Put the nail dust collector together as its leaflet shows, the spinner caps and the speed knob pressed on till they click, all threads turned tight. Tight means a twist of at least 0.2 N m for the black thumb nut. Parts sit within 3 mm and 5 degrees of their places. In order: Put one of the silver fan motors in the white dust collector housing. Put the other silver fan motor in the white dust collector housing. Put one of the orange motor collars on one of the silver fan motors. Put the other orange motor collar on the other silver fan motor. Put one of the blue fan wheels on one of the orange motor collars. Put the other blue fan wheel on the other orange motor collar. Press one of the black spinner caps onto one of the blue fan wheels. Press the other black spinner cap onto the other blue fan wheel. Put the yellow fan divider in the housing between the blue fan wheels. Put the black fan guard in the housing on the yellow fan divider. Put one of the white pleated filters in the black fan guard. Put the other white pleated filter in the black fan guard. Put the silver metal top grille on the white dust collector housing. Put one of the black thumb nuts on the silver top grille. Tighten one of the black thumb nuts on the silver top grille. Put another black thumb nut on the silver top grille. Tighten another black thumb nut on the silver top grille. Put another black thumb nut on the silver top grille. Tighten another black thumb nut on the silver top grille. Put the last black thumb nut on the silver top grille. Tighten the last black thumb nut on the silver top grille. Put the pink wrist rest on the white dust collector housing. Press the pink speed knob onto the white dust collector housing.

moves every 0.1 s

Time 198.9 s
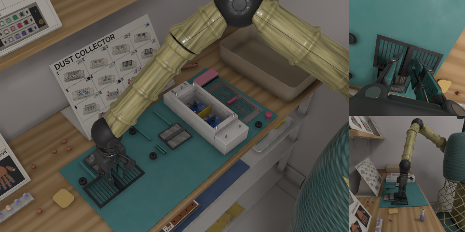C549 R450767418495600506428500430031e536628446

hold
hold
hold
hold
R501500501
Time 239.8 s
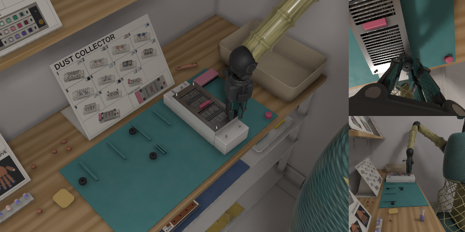C549 R551754473500600500600500510021e633616509

R500503500500552500500e489488491
R500503500500553500500
R500503500500553500500e487486489
R500503500500553499500
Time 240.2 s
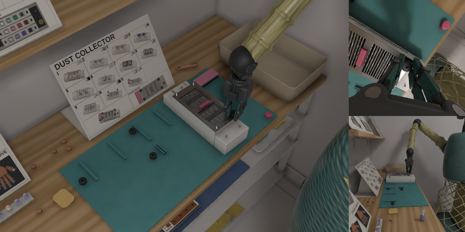C549 R551754473500600500578500437021e629610504

R500503500500553499500e483484487
R500503500500554500500
R500503500500555500500e480481482
R500502500500555500500
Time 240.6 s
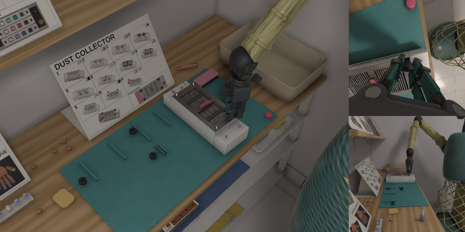C549 R551754473500600500509500400021e622602497

R500502500500556499500e476480476
R500502500500557499500
R500502500500558500500e470479470
R500502499500559500500
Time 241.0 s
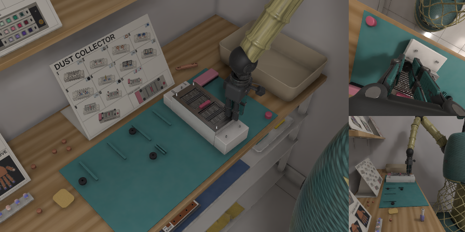C549 R551754473500600499431499428021e612593486

R500502499500560499500
R500502499500560499500e465484463
R500502499500560499500
R500502499500561500500e468490466
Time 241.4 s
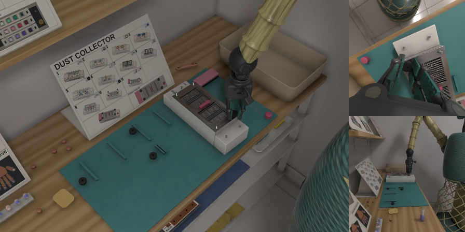C549 R551754473500600499400500508021e599586471

R500502499501561499500
R500502499501561499500e472495471
R500502499500561499500
R500502499500560500500
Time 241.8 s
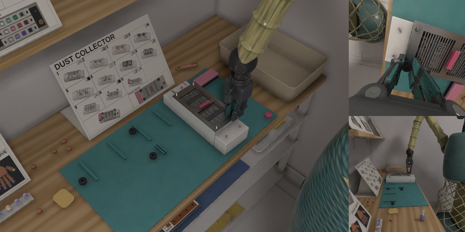C549 R551754473500600499445501583021e589583460

R500502499500560500500
R500502499500560499500
R500502499500561499500
R500502499500561500500e480502479
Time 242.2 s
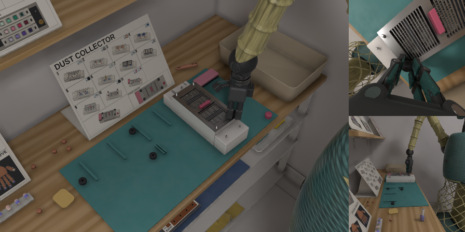C549 R551754473500600499520501598021e580582449

R500502499500551500500
R500502500500528499500
R500502500500509499500
hold
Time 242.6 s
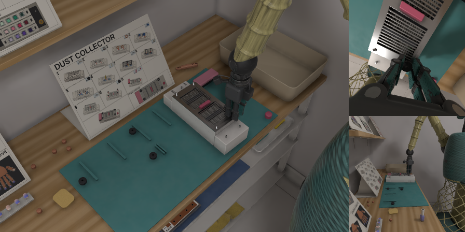C549 R551754473500600499562500578021e576582444

hold
R500502499500475500510e508501511
R500502499500450500500
R500502500500441500500
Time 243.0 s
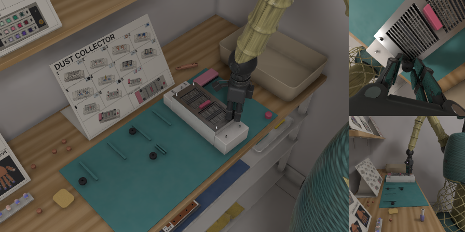C549 R551755473501600499520501598032e579582448

R500500501500441500500e518500523
R500499499500440500500
R500500499500440500500
R500500500500441500500e520503524
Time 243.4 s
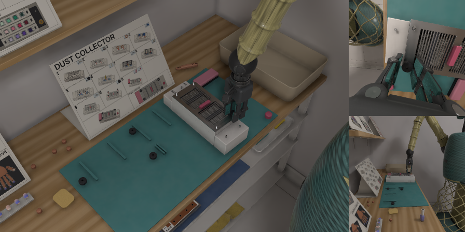C549 R551755473501600500435501576032e586583457

R499500500500441500500
R500500500500441500500
R500500500500441500500e526508531
R500500500500441500500
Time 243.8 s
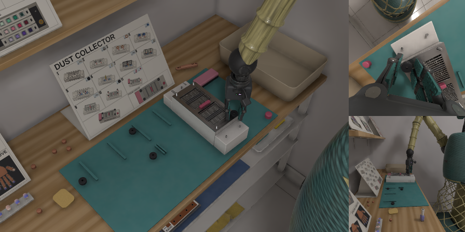C549 R551755473501600500400501497032e596585469

R500500500499441500500
R500500500500441500500e533517537
R500500500500442500500
R500500500500442500500
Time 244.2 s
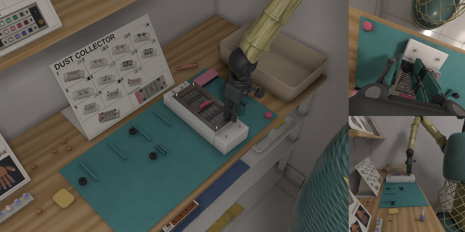C549 R551755473501600500431500428032e610592485

R500500500500443500500e529522531
R500500499500445500500
R500500500500445500500e523522525
R500500499500446500500
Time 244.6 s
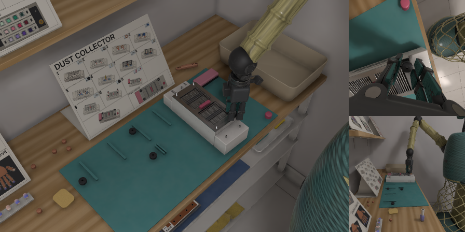C549 R551755473501600500519499402032e621602497

R500501499500446500500e518520519
R500500500500447500500
R500500500500447500500e515518515
R499500499500448500500
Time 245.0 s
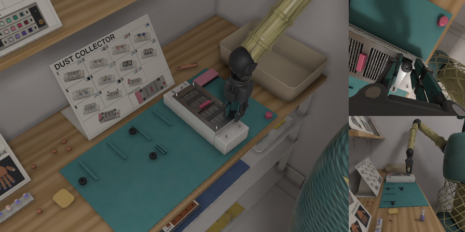C549 R551755473501600500584499445032e628610504

R500500499500448500500e512516512
R500500500500448500500
R500500500500448500500e511514510
R500500500500449500500
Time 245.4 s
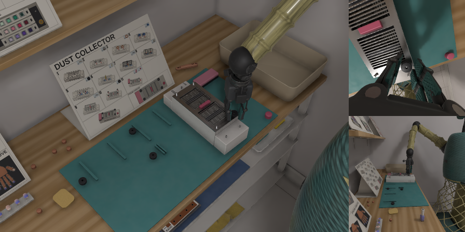C549 R551755473501600500598500520032e633616509

R500500500500449500500e509513509
R499500499500448500500
R500500499500456500500e506510506
R500500500500476500500
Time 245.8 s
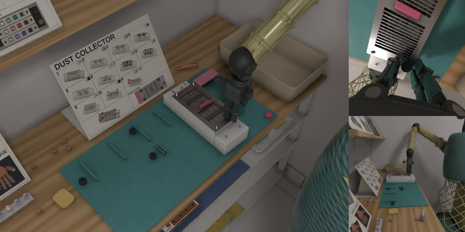C549 R551755473500600500564500577032e635620512

R500500500500493500500
hold
hold
R500499500500522500483
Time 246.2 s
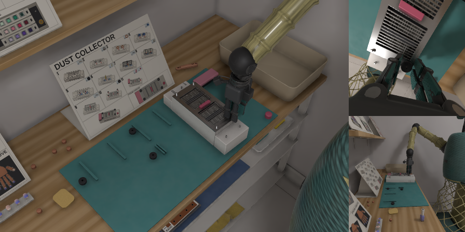C549 R551755473500600500565500576032e636621512

R500499500500544500500e495491495
R499499499500551500500
R500500499500552500500e493489493
R500500499500552500500
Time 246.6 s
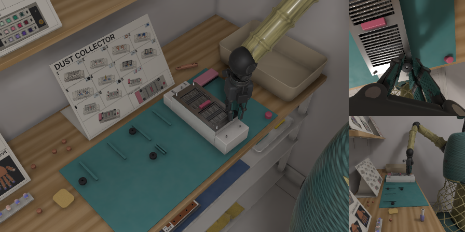C549 R551755473500600500600500509022e633617509

R500500499500552500500e491487491
R500500499500552500500
R500500499500552500500e489486490
R500500500500552500500
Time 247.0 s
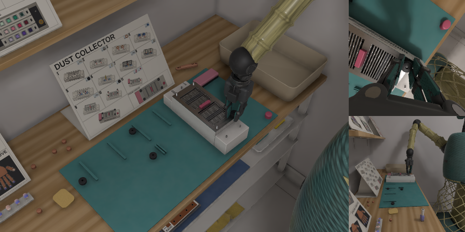C549 R551755473500600500583500444022e629611505

R500500500500552500500e486484486
R500500499500553499500
R500500499500554499500e483483483
R500500499500555499500
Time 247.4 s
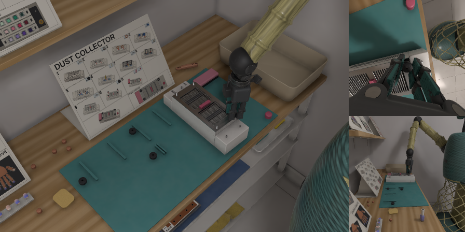C549 R551755473500600500508500400022e623603498

R500500499500555500500e479480479
R500500499500555500500
R500500499500557499500
R500500499500558499500e470479468
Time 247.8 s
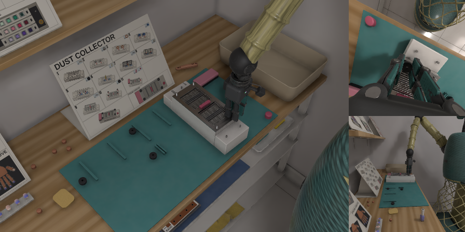C549 R551755473500600499431500428022e612594488

R500499499500559499500
R500499499500560500500e468481463
R500499499500560499500
R500499499500559499500e469487465
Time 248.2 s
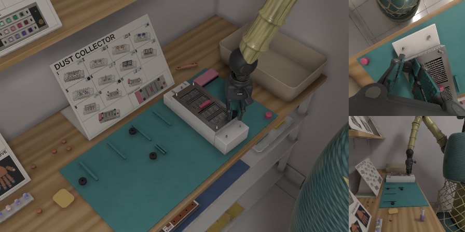C549 R551755473500600499400500510022e600587473

R500499499501559499500e471490467
R500499499501560499500
R500499499500560499500
R500499499500559499500
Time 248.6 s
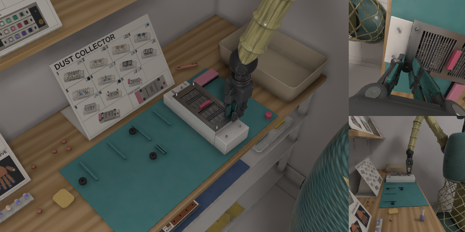C549 R551755473500600499446501584022e589583461

R500499499500559499500e480497476
R500499499500559499500
R500499499500559499500
R500499499500559499500e483500478
